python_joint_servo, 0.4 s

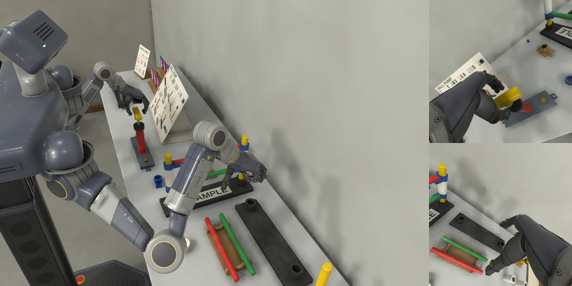R joints 46 67 -45 99 47 -102 24, 536 -268 340, 0 0 -100, 100 0 0, 96, tips 15 -12 123, 23 102 126, 6 106 125, -10 40 66, -22 39 59. L joints 100 43 -55 122 58 -100 -6, 345 409 249, -1 0 -100, -100 -3 1, 46, tips 15 -16 124, 23 -77 126, 7 -77 125, -10 -40 66, -21 -39 59. Torso joints 601. Base. Camera 168 -906 1012, 32 74 -59, 92 -38 2
right.servo_j([0.803, 1.172, -0.789, 1.729, 0.815, -1.780, 0.420])
right.gripper.move(0.096)
right.move_thumb(0.015, -0.012, 0.123)
right.move_index(0.023, 0.102, 0.126)
right.move_middle(0.006, 0.106, 0.125)
right.move_ring(-0.010, 0.040, 0.066)
right.move_little(-0.022, 0.039, 0.059)
left.servo_j([1.741, 0.748, -0.956, 2.122, 1.007, -1.739, -0.102])
left.gripper.move(0.046)
left.move_thumb(0.015, -0.016, 0.124)
left.move_index(0.023, -0.077, 0.126)
left.move_middle(0.007, -0.077, 0.125)
left.move_ring(-0.010, -0.040, 0.066)
left.move_little(-0.021, -0.039, 0.059)
torso.move(0.601)
base.move(0.000, 0.000, 0.000)

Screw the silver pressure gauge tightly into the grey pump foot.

right.servo_j([0.907, 0.949, -0.892, 1.976, 0.739, -1.775, 0.416])
right.move_index(0.024, 0.106, 0.124)
left.servo_j([1.607, 0.950, -0.800, 2.106, 1.166, -1.838, 0.053])
left.move_thumb(0.015, -0.015, 0.124)
left.move_index(0.023, -0.078, 0.126)
left.move_middle(0.007, -0.078, 0.125)
left.move_little(-0.022, -0.039, 0.059)
